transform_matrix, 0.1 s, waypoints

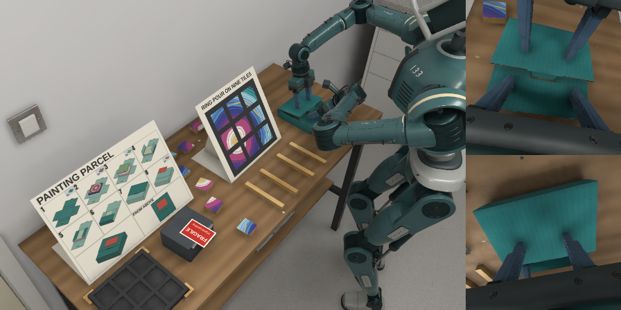R 431 -209 63, -20 11 -97, -47 -88 0, 60. L 369 -179 53, 57 -35 -75, -51 -86 1, 90. Base. Camera 367 1168 1129, 17 -68 -71, -97 -25 0
right matrix: 0.857 -0.473 -0.205 0.431 -0.461 -0.881 0.107 -0.209 -0.231 0.002 -0.973 0.063; gripper: 0.060
left matrix: 0.647 -0.511 0.566 0.369 -0.377 -0.859 -0.346 -0.179 0.663 0.010 -0.749 0.053; gripper: 0.090
base: 0.000 0.000 0.000

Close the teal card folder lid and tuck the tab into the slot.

right matrix: 0.855 -0.475 -0.207 0.432 -0.464 -0.880 0.103 -0.210 -0.231 0.008 -0.973 0.057
left matrix: 0.659 -0.514 0.549 0.369 -0.373 -0.857 -0.355 -0.179 0.653 0.029 -0.757 0.047
base: 0.000 0.001 0.000
